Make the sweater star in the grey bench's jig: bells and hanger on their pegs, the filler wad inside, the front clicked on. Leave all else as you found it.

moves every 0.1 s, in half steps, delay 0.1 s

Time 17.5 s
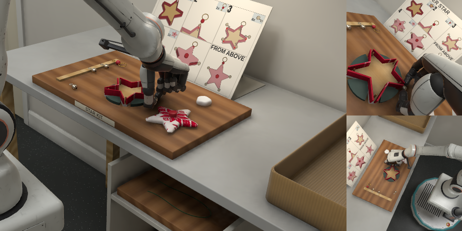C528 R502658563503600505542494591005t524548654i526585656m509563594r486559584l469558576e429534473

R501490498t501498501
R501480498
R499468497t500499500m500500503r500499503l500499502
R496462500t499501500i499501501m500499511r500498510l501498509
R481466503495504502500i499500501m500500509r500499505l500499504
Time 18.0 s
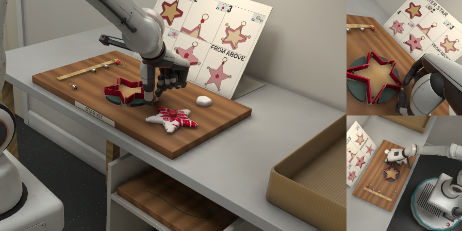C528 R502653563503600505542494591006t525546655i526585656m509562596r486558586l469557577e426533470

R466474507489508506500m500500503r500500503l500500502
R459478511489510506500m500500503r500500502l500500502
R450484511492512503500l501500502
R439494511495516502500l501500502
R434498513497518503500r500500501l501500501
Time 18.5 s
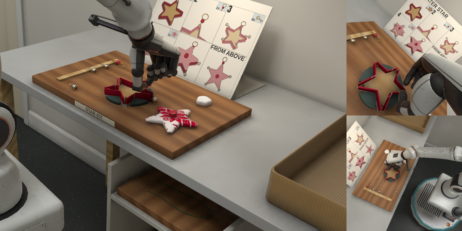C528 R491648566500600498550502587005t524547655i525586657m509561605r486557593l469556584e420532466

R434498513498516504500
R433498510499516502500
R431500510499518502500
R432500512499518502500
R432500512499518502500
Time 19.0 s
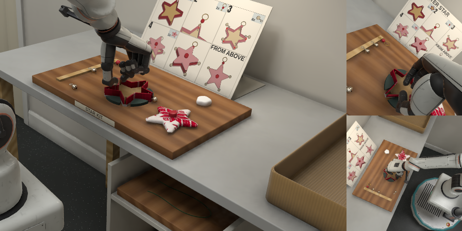C528 R472647569498600497564503577005t524547655i525586657m509561606r486557594l470556584e416532461

R422504515500518500500
R415506516503520499500
R416510514503522497500
R424516511507520494500
R438520508508514491500
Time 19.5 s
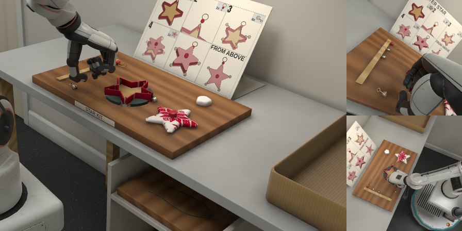C528 R451649573501600500577499563005t524547655i525586657m509561606r486557594l470556584e416532460

R465520505507508494500
R491514501
R503506499
hold
R501500498
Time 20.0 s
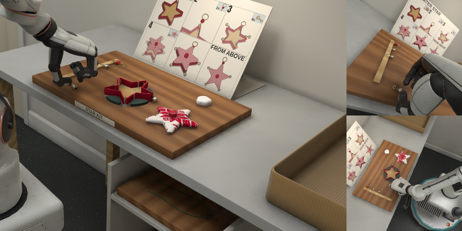C528 R445653575505600504580493559005t524547655i525586657m509561606r486557594l470556584e416532463

hold
hold
R501502498500498500500
R500508500
R501514498500498500500
R501518498500496500500
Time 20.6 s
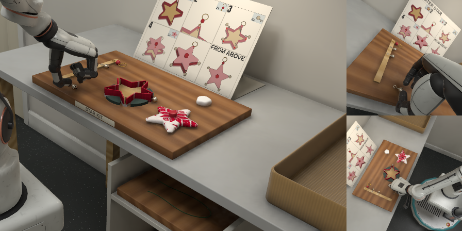C528 R444654575505600504580494560005t524547655i525586657m509561606r486557594l470556584e416532464

R501516498
R501512498
R501508498
R501506498
hold
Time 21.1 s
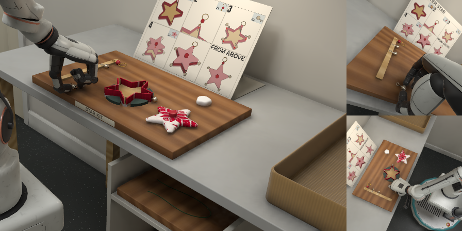C528 R445658575505600504579494561005t524547655i525586657m509561606r486557594l470556584e416532466

hold
Rt501503500i501496499
Rt501504500i501494499
Rt500504500
Rt500499500i500500499
Rt500501499i500498499m500500497r500500497l500500498
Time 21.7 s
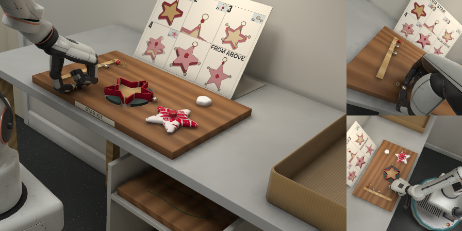C528 R444658575505600504579494561001t524550654i526583657m509561606r486557594l470556584e416532466

Rm500499495r500500496l501500496
Rr500500496
Rt500503500m500500495r500500496l501501496
Rm500500495r500500496l500501497
Ri500498499r500501496l500501497
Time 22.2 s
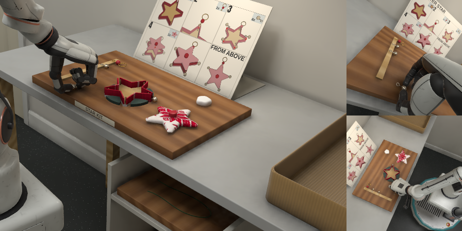C528 R445658575505600504579494561001t524549654i526582656m509561599r486557588l470556579e416532466

Ri500497499m500501497r500501497l500501497
R501500498
R501492498m500502498r499502498
R501482498
R504468495500504500500
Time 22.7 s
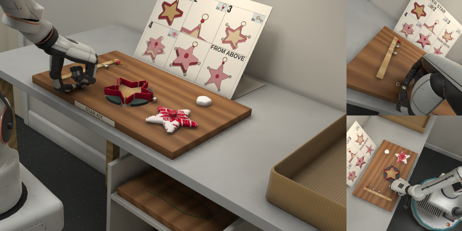C528 R445657574505600504579494561001t524550655i526582657m509563595r486559584l470558576e416532465

R515460489500510500500
R539458475500524500500
R564464458500538500500
R584478445500552500500
R599490436500560500500
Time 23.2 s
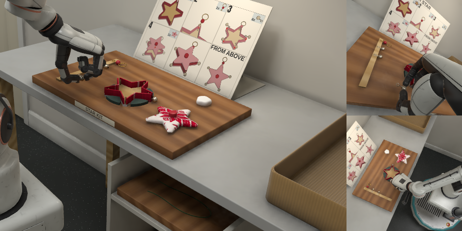C528 R455647568505600503590494542002t524550655i526582657m509563594r486559584l469558576e416532459

R600502434498562499500
R593510440496558498500
R575516452496548498500
R554520464497534497500
R530518480499518497500
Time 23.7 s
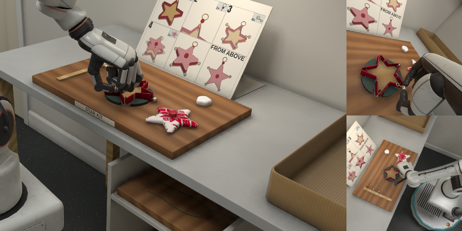C528 R478649553505600500600495493002t524550655i526582657m509563594r486559584l469558576e417532466

R509512493499506497500
R501506498
hold
hold
hold
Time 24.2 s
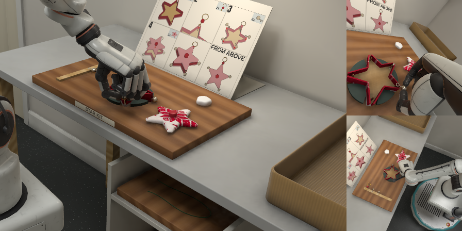C528 R480652551506600499599494488002t524550655i526582657m509563594r486559584l469558576e418532468

hold
hold
R502500496
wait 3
R503500499
R503502499
R503504499
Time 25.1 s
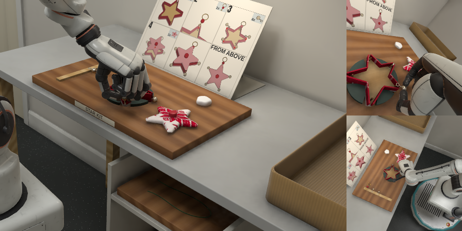C528 R481652551506600499599494488002t524550655i526582657m509563594r486559584l469558576e418532468

R501504498
hold
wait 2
R501500498
hold
R500502500
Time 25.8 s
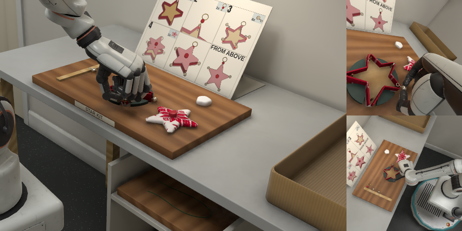C528 R481653551506600499599494488002t524550655i526582657m509563594r486559584l469558576e418532468

R500502500
R501502498
R499504497
R499506497
R500506500
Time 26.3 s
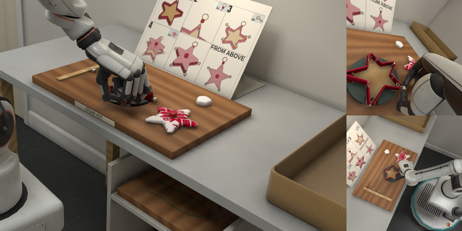C528 R481654551506600499599494488002t524550655i526582657m509563594r486559584l469558576e419532469

R501504498
R501502498
Rt501503498i500498499
hold
hold
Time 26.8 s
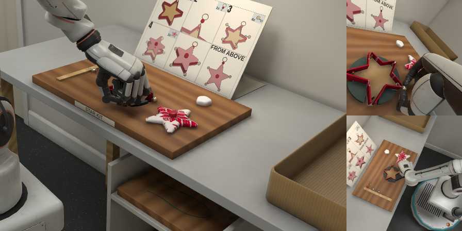C528 R481655551506600499599494488001t524550654i526582657m509563594r486559584l469558576e419532470

R501500498
R501506498
R501510498
R501510498
R501508498
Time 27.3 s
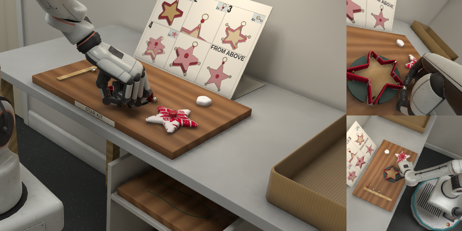C528 R481657551506600499599494488001t524550654i526582657m509563594r486559584l469558576e419532471

R500506500
Rt500501500i500499500
Rt500500501i500499500
Rt500499500i500501500
Rt500498500i500502500
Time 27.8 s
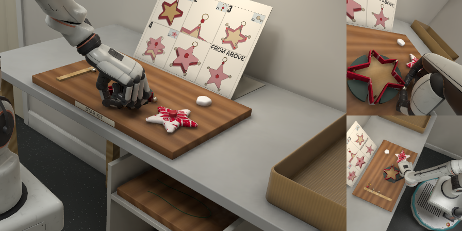C528 R481658551506600499599494488003t524549655i525583657m509563594r486559584l469558576e419532472

Rt500498499
hold
Ri499502500m500499503r500499502l500499502
Rt500500501i500502500m500499507r500500504l500500504
Rt500500501m500500503r500500503l500499502
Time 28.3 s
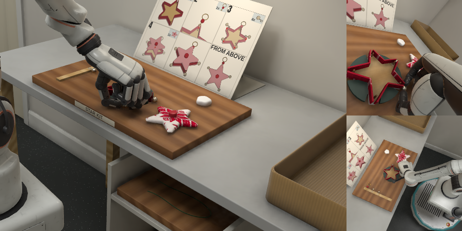C528 R481658551506600499599494488006t524547654i525586657m509562597r486559586l469557578e419532472

Rm500500503r500500503l501500502
Rr500499502l501499502
hold
Rr500499501
R501496498
R499488497
R499474497m500500502r500500501l500500501
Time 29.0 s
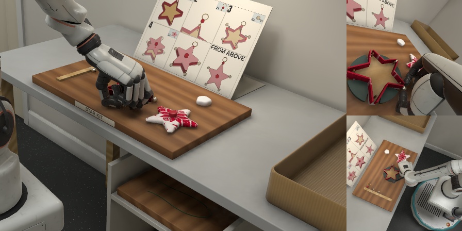C528 R481657551506600499599494488006t524547655i525586657m509562600r486558590l469556581e419532471

R501464498m499500503r500500503l500500502
R497460507500496500500t500501500i500499500m499500503l500500503
R488464523500488500500m500500503r500500503
R476472546499476497500m500500503
R466486570499464497500l501499501
